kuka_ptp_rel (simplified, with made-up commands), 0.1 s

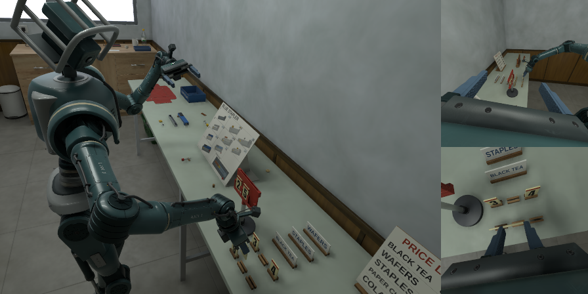R joints 38 83 -60 99 71 -45 22, 457 -474 940, 44 1 -90, -1 -100 -1, 40. L joints 47 32 -9 113 -78 76 -36, 443 97 1312, 19 -96 -18, -96 -15 -25, 110. Torso joints 495. Base. Camera 90 -999 1658, 38 78 -50, 91 -40 7

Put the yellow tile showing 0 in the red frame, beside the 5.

R: PTP_REL {A1 1.23, A2 0.39, A3 1.36, A4 2.09, A5 0.54, A6 -2.13, A7 1.33}
R: GRIP(37.6)
